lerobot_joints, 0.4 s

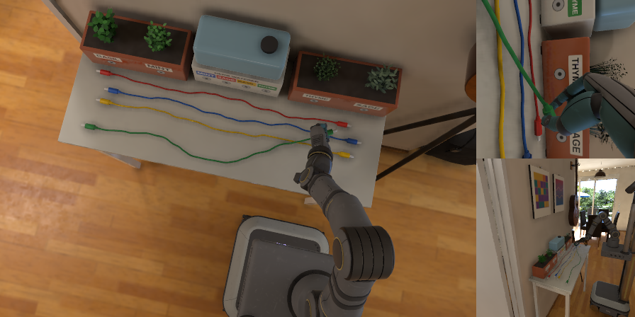R joints -10 29 5 130 31 -39 -60, 512 45 53, 38 -48 -79, 87 47 14, 3, tips 12 28 104, 13 51 105, 5 37 56. Torso joints 579. Base. Camera 235 266 1138, 14 1 -99, 21 -98 2
{"j1.pos": -9.8, "j2.pos": 29.4, "j3.pos": 4.6, "j4.pos": 129.5, "j5.pos": 30.6, "j6.pos": -38.7, "j7.pos": -60.4, "grip.pos": 4, "thumb_x.pos": 12.4, "thumb_y.pos": 28.2, "thumb_z.pos": 104.1, "index_x.pos": 13.4, "index_y.pos": 51.4, "index_z.pos": 104.9, "middle_x.pos": 5.5, "middle_y.pos": 36.9, "middle_z.pos": 56.2, "t1.pos": 578.8, "forward.pos": 0.0, "left.pos": 0.0, "turn_left.pos": 0.0}

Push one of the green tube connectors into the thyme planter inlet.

{"j1.pos": -1.0, "j2.pos": 30.1, "j3.pos": 7.1, "j4.pos": 130.3, "j5.pos": -1.9, "j6.pos": -39.1, "j7.pos": -52.3, "grip.pos": 0, "thumb_x.pos": 13.6, "thumb_y.pos": 40.0, "thumb_z.pos": 100.3, "index_x.pos": 14.3, "index_y.pos": 39.9, "index_z.pos": 101.2, "middle_x.pos": 5.5, "middle_y.pos": 38.0, "middle_z.pos": 52.9, "t1.pos": 578.8, "forward.pos": 0.0, "left.pos": 0.0, "turn_left.pos": 0.0}
